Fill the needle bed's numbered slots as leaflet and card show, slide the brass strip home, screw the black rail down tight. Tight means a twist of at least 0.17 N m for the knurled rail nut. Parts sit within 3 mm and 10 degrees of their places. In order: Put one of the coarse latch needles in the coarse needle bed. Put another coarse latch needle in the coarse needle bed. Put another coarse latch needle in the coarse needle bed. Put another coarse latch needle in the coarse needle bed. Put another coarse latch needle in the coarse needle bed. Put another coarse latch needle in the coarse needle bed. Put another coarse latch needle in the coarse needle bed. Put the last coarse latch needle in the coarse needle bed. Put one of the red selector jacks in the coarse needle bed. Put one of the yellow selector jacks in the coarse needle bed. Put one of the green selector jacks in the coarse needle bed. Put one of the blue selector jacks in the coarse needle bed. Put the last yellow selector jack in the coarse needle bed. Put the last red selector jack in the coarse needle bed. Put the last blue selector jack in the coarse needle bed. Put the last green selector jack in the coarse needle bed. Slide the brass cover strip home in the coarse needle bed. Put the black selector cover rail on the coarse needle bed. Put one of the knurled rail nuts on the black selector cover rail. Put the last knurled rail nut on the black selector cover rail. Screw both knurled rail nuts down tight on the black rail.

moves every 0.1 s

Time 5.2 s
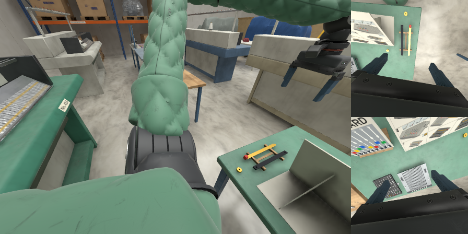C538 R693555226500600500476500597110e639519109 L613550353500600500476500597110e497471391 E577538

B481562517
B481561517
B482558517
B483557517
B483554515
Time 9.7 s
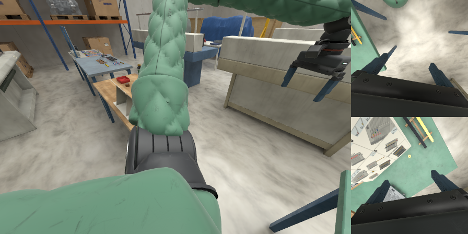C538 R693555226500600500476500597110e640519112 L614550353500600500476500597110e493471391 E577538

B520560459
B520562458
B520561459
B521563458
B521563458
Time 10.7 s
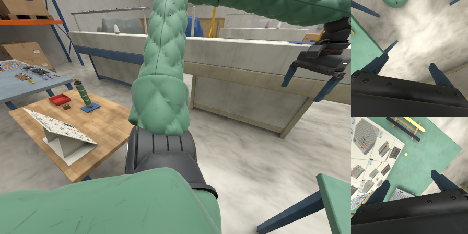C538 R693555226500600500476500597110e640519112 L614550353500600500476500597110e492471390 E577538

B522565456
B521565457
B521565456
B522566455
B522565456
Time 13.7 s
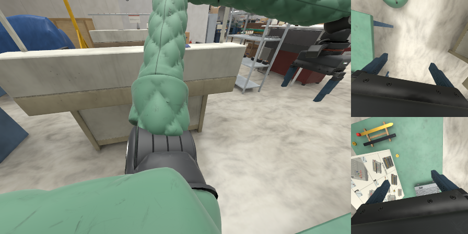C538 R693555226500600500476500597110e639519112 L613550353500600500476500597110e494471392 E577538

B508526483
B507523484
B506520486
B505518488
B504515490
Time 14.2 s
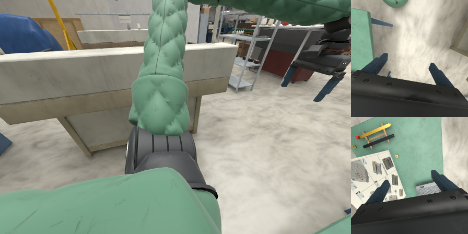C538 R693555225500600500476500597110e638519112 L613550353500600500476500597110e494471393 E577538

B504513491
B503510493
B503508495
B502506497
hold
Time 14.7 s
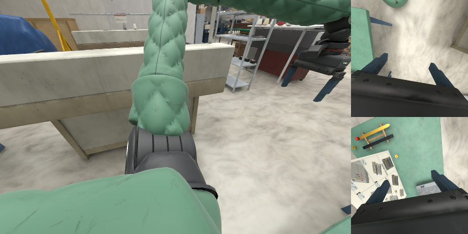C538 R693555226500600500476500597110e638519113 L613550353500600500476500597110e495471393 E577538

hold
hold
hold
hold
hold
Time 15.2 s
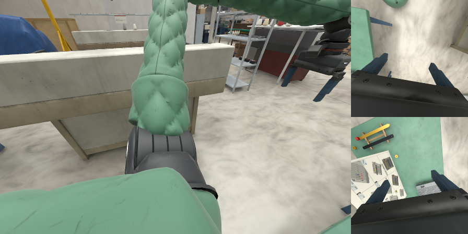C538 R693555226500600500476500597110e638519113 L613550353500600500476500597110e495471394 E577538

E497500
E480499
E452499
E417498
E385498
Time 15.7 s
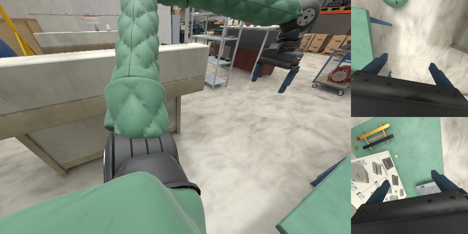C538 R689555266500600500456500590110e659519144 L584550374500600500456500590110e460471388 E565538

E363498
E352498
E354498
E367498
E391498
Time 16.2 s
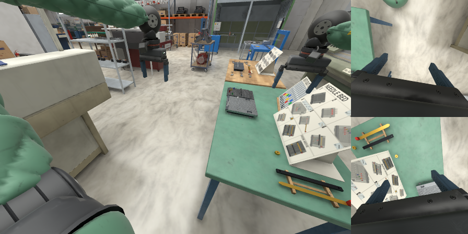C537 R614555381500600500407500537110e674519271 L464550390500600500407500537110e362471318 E523537

E425498
hold
hold
hold
hold
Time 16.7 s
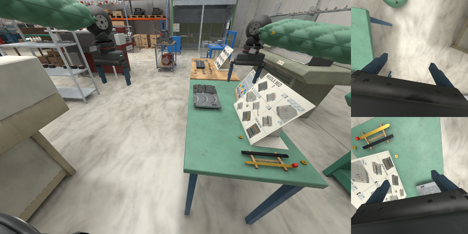C537 R582555400500600500402500518110e662520303 L433551380500600500402500518110e347471288 E512537

hold
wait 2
B500501499
B501503497
B502507494
B503510491
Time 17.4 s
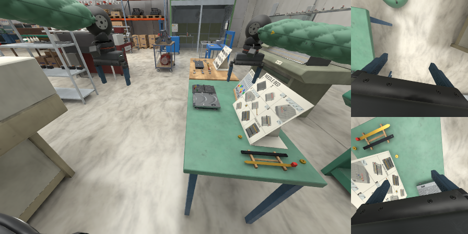C537 R582555400500600500402500518110e661520304 L433550380500600500402500518110e347471288 E512537

B504514488
B505518485
B506521482
B508525478
B509527475
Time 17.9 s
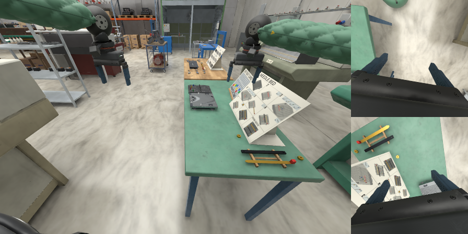C537 R582555400500600500402500518110e662520305 L433550380500600500402500518110e347471287 E512537

B510532471
B510534470
B512537467
B513540465
B514543462
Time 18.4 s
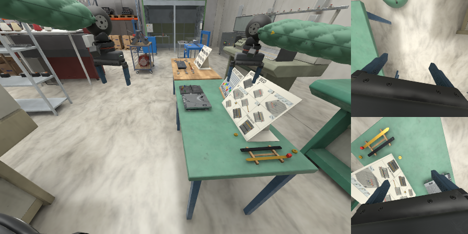C537 R582555400500600500402500518110e662520305 L433550380500600500402500518110e348471286 E512537

R500499499 L500499499 B514545460
B516549456
B517551454
B517552453
B518555452
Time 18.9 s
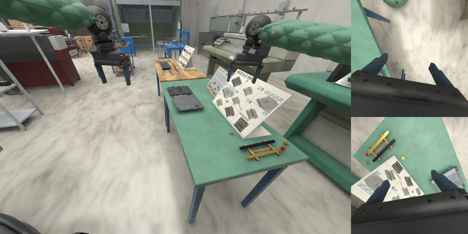C537 R582555400500600500402500518110e663520305 L433551380500600500402500518110e349471285 E512537

B519557449
B520559447
B519559448
B520561445
B521562444
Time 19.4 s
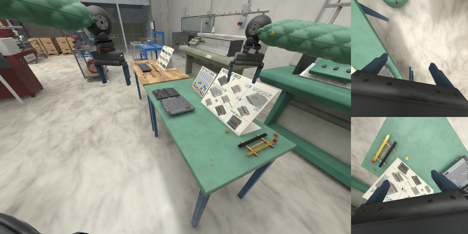C537 R582555400500600500402500518110e663520306 L433551380500600500402500518110e349471284 E512537

B521563444
B521563444
B522564442
B522564443
B522564443
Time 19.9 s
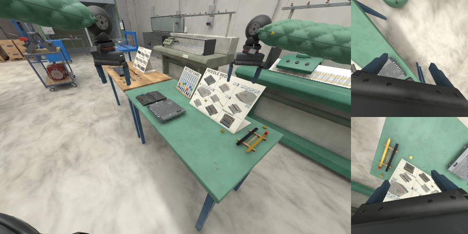C537 R582555400500600500402500518110e663520306 L433551380500600500402500518110e349471284 E512537

B522565441
B522565441
B522565442
B521563444
B521562445
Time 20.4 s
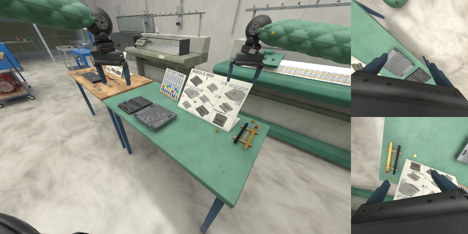C537 R582555400500600500402500518110e663520305 L433551380500600500402500518110e349471284 E512537

B520560447
B520560446
B519557448
B520557448
B519555451
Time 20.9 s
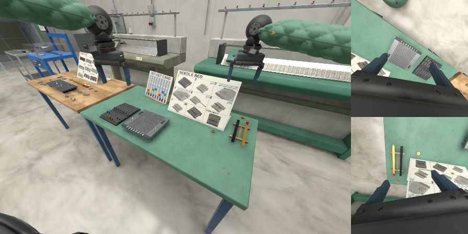C537 R582555400500600500402500518110e663520305 L433550380500600500402500518110e349471285 E512537

B517553453
B516551455
B516548458
B515547458
B514543461
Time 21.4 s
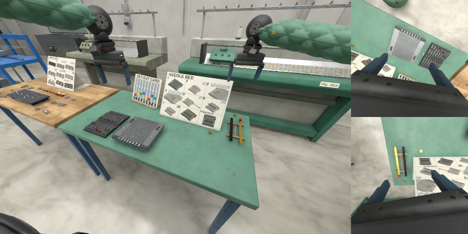C537 R582555400500600500402500518110e663520304 L433551380500600500402500518110e349471285 E512537

B513540464
B512538466
B511534470
B510531472
B508528475
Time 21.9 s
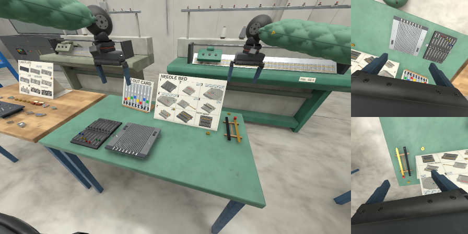C537 R582555400500600500402500518110e663520304 L433551380500600500402500518110e348471286 E512537

B507524479
B507521481
B506517485
B504514488
B503511491
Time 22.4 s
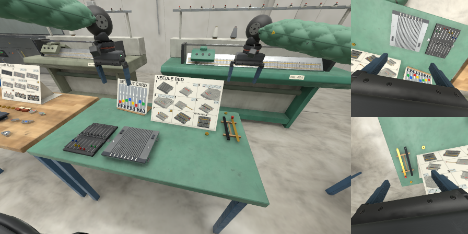C537 R582555400500600500402500518110e662520303 L433551380500600500402500518110e348471287 E512537

B502507494
hold
hold
hold
hold
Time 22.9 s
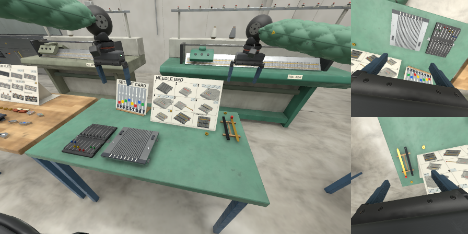C537 R582555400500600500402500518110e662520303 L433550380500600500402500518110e347471289 E512537

hold
hold
hold
hold
hold
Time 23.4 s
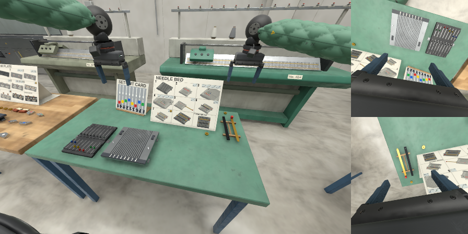C537 R582555400500600500402500518110e662520303 L433551380500600500402500518110e347471288 E512537

L494504499500500500460
L485512500500500500460
L474521501500500500460
L467525502500500500460
L461531503500500500460
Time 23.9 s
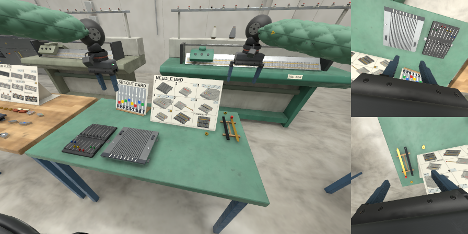C537 R582555400500600500402500518110e662520303 L421560381501600499402501518043e340479287 E512537

L458533503500500500460
L457534503501500501480
L458533502
L458533502
L458533503
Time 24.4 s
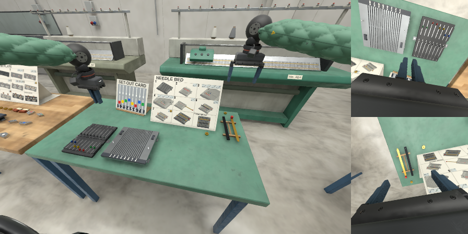C537 R582555400500600500402500518110e662520303 L399579383500600500402500519012e328496281 E512537

L457534503
L458534502
L457533502
L457532503e491524497
L457533502e493521498
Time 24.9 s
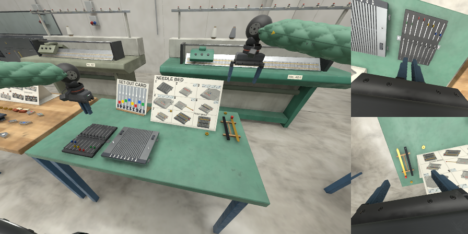C537 R582555400500600500402500518110e663520303 L377598385500600500402500519012e319514275 E512537

L456534502e494520499
L458532502e495519500
L457533502e496518501
L458534502e496519502
L461536502e496522505
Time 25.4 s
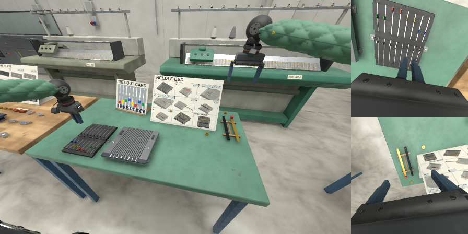C537 R582555400500600500402500518110e663520303 L354617387500600500402500518012e316521271 E512537

L470537501e496527507
L480536500e496532509
L490530499
L496523498
L499514498
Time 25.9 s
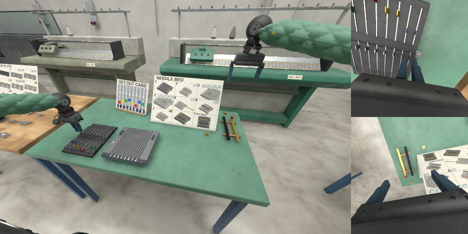C537 R583555400500600500402500518110e663520303 L346634387500600500402500518012e315530273 E512537

L500508498
L501503498
hold
hold
hold
L501502497500499500500
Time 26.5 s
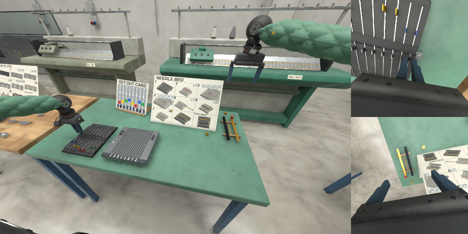C537 R582555400500600500402500518110e663520303 L346636387500600500402500518012e314532273 E512537

L501506497
L501507498
L501504498500500500488
L501502497
hold
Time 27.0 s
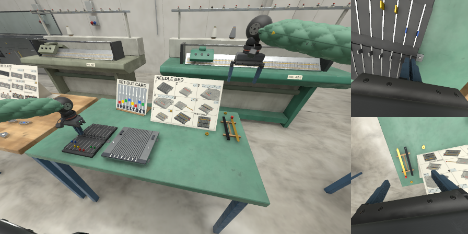C537 R582555400500600500402500518110e663520303 L346639387500600500401500517001e314535274 E512537

hold
L501496498
L501489498
L503480497
L512469495
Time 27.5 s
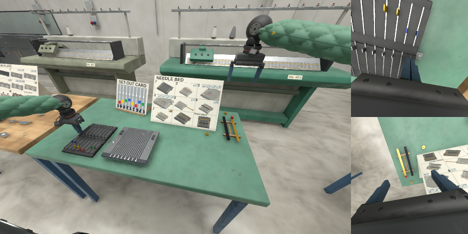C537 R583555400500600500402500518110e663520303 L347635387500600500401500517001e315532273 E512537

L524465493
L539474490501501500500e500503502
L551488488e499516507
L555497486
L553498486501500499500e498531511
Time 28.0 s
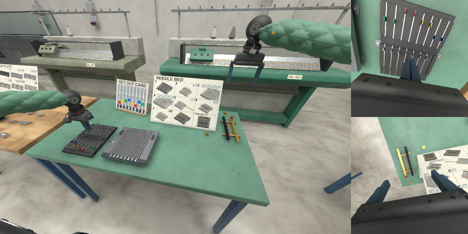C537 R582555400500600500402500518110e662520304 L369626383500600501402499518001e315530274 E512537

L547498487e500520512
L541497488e506501519
L541498489
L545498488501501499500
L553498487
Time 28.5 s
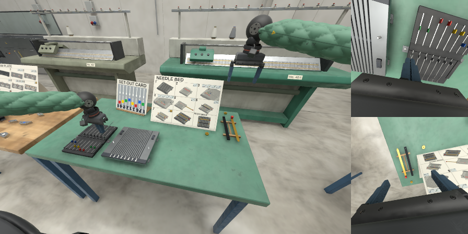C537 R582555400500600500402500518110e663520303 L393626378500600502402500518001e317530282 E512537

L557498486501500499500
L557499486501500500500
L551502487
L544506489501501499500
L529509492
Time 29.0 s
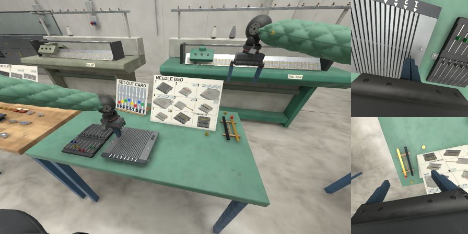C537 R582555400500600500402500518110e662520303 L418628373500600504402499519001e330512301 E512537

L513510495
L503507498
hold
hold
hold
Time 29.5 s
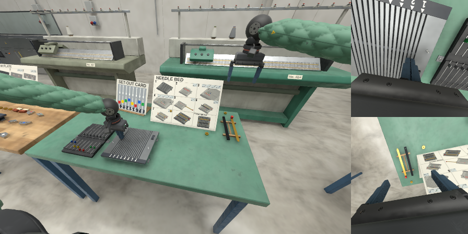C537 R582555400500600500402500518110e662519303 L420631373501600504402500519001e332511305 E512537

hold
hold
L500497498
hold
L500497498
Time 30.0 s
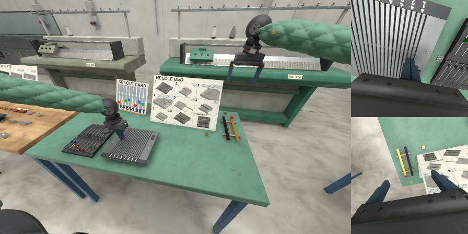C537 R582555400500600500402500518110e662520303 L420631372501600504402500519001e332511304 E512537

hold
hold
L500500499
L500503500
L500503500
L500502499500500501500
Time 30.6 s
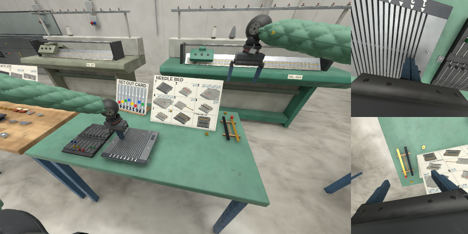C537 R582555400500600500402500518110e662520303 L420632373501600504402500519001e333511305 E512537

L500501499
L501501498
L501501499498500500500
L501501499496500501500
L501500499496500501500
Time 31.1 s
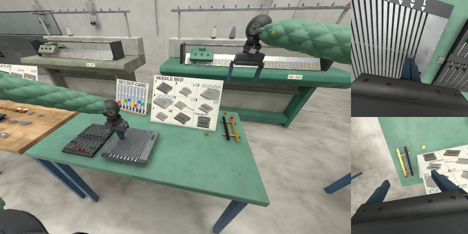C537 R582555400500600500402500518110e662519303 L420634373500600501402500519001e335510308 E512537

hold
hold
hold
L501498498500500500511
hold
hold
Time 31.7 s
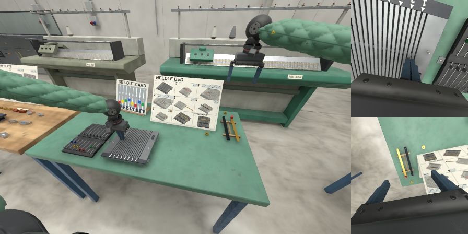C537 R582555400500600500402500518110e662519303 L420634373499600499402499519002e335510308 E512537

L501498499
L500497499
L499490499
L496482499
L481482503
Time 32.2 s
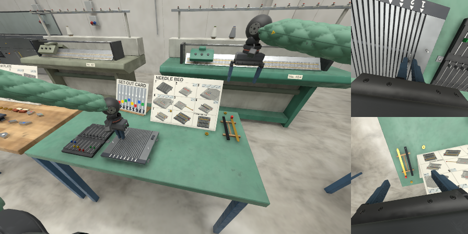C537 R582555400500600500402500518110e662519303 L419630373500600499402500519012e334509306 E512537

L463487506
L449493509500499500500e473527469
L443496510e474531468
L440499511
L441498511
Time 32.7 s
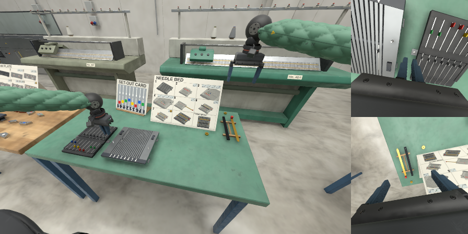C537 R582555400500600500402500518110e662520304 L395628378501600499402501518012e320525287 E512537

L446498509
L450497507e490519481
L451497507e499491492
L445496509e502476495
L445500509501500501500e500491495
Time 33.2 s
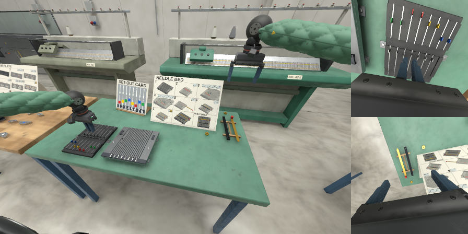C537 R582555400500600500402500518110e663520303 L368627383500600499402500518012e316529276 E512537

L450509507e496513494
L463515504e496524500
L481517502e496526502
L494513499
L500505498
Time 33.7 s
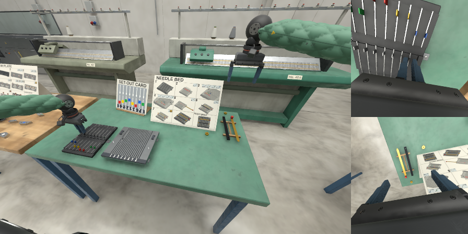C537 R582555400500600500402500518110e663520303 L352635386500600500402500518012e315531274 E512537

hold
hold
hold
L501504498500499500500
L501509498
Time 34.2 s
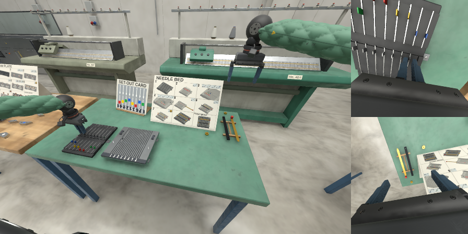C537 R582555400500600500402500518110e662520303 L352636386500600500402500518012e314532274 E512537

L501509497
L501504497501500500488
hold
L501498497
hold
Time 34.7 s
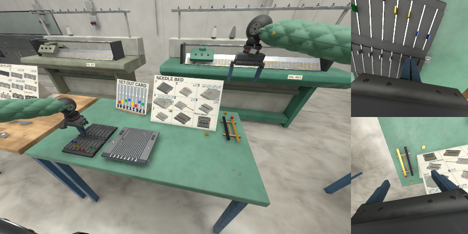C537 R583555400500600500402500518110e663520303 L352639386500600500401500517001e314534274 E512537

L501497498
L501489498
L503480498
L512468496
L524466493
